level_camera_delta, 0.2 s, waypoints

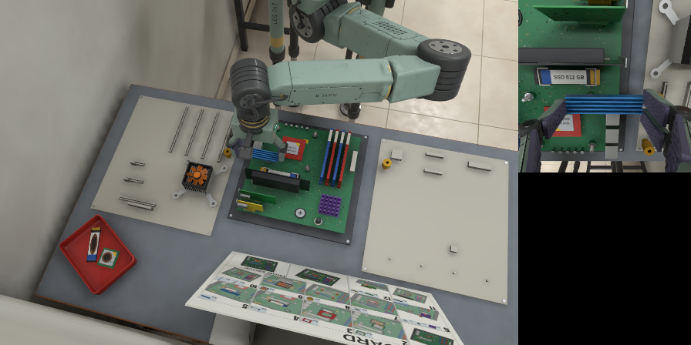R -58 832 445, -1 100 0, -97 -1 24, 91. Base. Camera 1681, -6 90 43, 100 7 0

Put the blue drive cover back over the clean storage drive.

R533503473500500499491 B500500500
